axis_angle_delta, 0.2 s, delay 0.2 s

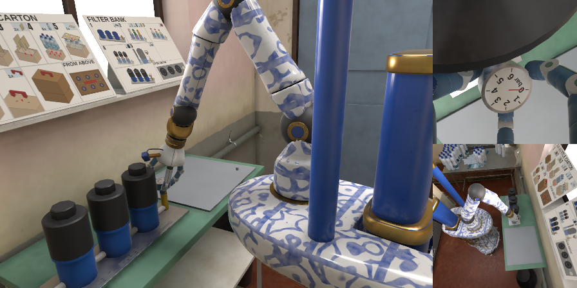R 474 121 103, 35 14 -92, 75 -63 19, 47, tips 0 -33 147, 26 16 147, -26 16 147. Base. Camera -276 679 541, 64 -70 -32, -75 -66 -5

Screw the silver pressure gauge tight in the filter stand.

position: 0.0 0.0 0.3; rotation: -0.01 0.01 1.00 20.8; gripper: 5.4; thumb: 0.0 -0.4 -0.1; index: 0.3 0.2 -0.1; middle: -0.4 0.2 -0.1
base: 0.0 0.0 0.0
